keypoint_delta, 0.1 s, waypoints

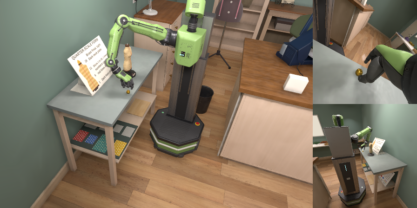R -146 979 1358, 9 100 1, 93 -8 -36, 30, tips 15 16 124, 15 78 125, 6 43 74, -10 40 66. Base. Camera 1811, 4 64 77, 100 -6 0

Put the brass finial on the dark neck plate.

R506517501484498498492502494t500500500i500500500m500500500r500500500 B500500500
